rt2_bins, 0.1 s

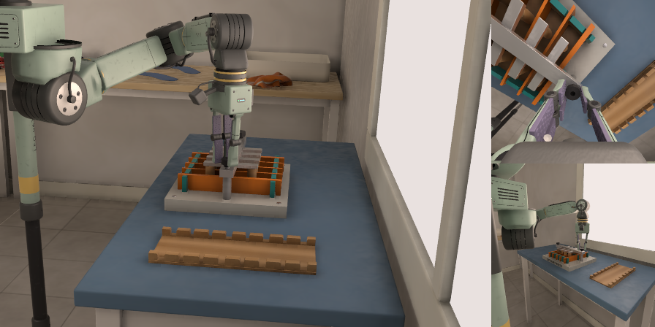R 591 -3 119, 0 0 -100, 63 -78 0, 24. Base. Camera 728 -1208 468, -8 95 -29, 99 9 4

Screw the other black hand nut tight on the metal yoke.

0 128 128 128 128 128 83 223 128 128 128
